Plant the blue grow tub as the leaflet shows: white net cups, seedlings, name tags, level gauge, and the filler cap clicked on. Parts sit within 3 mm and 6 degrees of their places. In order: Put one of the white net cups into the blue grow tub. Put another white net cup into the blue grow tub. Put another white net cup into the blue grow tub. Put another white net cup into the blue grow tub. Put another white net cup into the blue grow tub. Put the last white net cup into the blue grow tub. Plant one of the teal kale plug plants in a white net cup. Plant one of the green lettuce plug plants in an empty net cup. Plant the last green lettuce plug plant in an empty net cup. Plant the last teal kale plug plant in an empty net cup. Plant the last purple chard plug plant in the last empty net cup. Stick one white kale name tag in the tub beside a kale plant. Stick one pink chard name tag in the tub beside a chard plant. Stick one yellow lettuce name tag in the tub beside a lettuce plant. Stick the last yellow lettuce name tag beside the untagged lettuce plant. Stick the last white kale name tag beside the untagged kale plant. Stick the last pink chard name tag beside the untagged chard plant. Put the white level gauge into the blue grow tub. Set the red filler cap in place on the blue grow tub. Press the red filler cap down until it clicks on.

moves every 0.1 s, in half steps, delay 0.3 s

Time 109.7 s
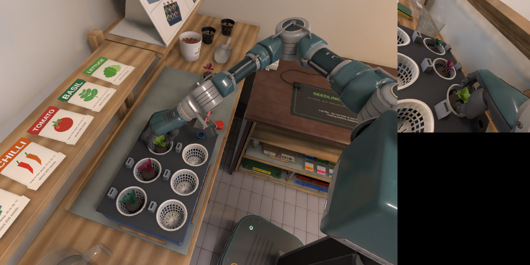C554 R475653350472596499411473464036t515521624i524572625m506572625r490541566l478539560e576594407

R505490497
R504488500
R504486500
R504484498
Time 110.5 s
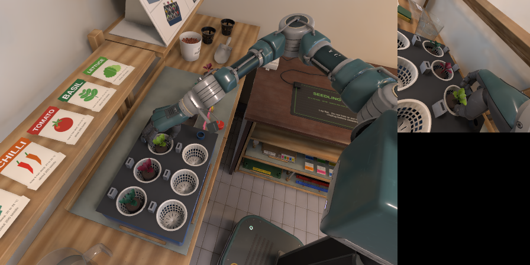C554 R476648351471596499411473464048t515516624i524578625m506578625r490541566l478539560e577591407

R529474544
R542488567501500497500
R549500581e569472516
R549504583e573478515
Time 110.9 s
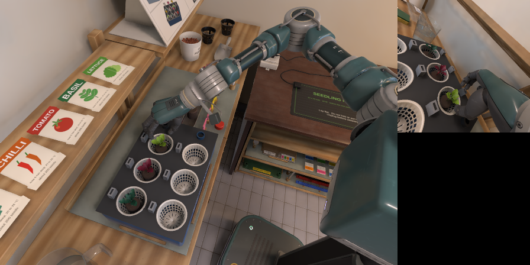C554 R478642354471596499411473464048t515516624i524578625m506578625r490541566l478539560e579587408

R549508583e576484511
R549510583e570494507
R549512583501500497500
R549510581
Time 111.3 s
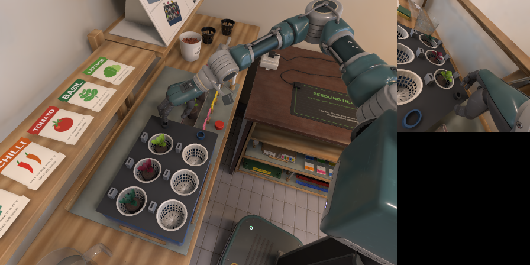C554 R488641371472596500410474464048t515516624i524578625m506578625r490541566l478539560e594582412

R547520577
R542522571
R530526555
R517526536
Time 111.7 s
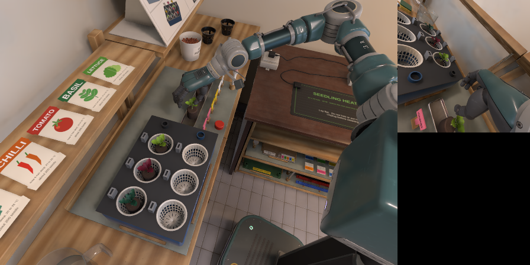C554 R498644389473596500410475464048t515516624i524578625m506578625r490541566l478539560e609583413

R507518515
R501508502
hold
hold
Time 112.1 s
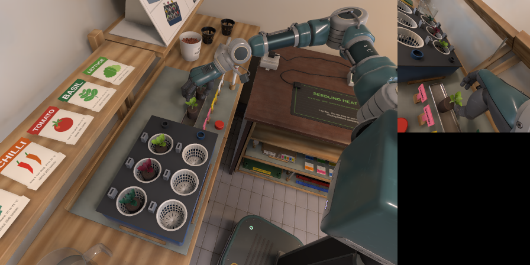C554 R503650401473596500410475464048t515516624i524578625m506578625r490541566l478539560e616587413

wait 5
R498508496
R497518497
R494528496
R492532497
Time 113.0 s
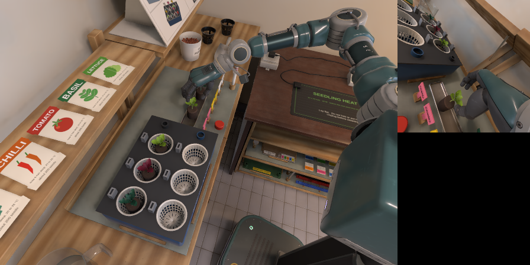C554 R503650401473596500410475464048t515516624i524578625m506578625r490541566l478539560e616588413

R492532497503498501500
R494528496e485508500
R497516495500500500500
R498504496
